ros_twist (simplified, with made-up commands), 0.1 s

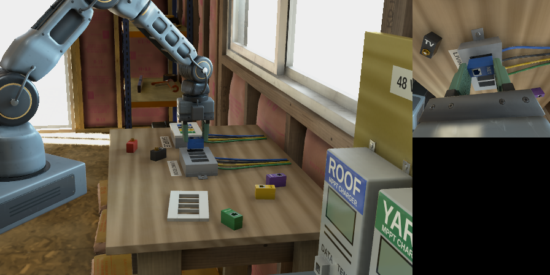R 499 -210 76, 1 0 -100, 65 -76 0, 43. Base. Camera -656 -914 480, 83 48 -29, 50 -86 1

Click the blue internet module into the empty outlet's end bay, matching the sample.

twist: {linear: {x: 0.000, y: -0.006, z: -0.033}, angular: {x: 0.00, y: 0.00, z: 0.00}}
gripper: {position: 0.033}
cmd_vel: {linear: {x: 0.000, y: 0.000}, angular: {z: 0.00}}
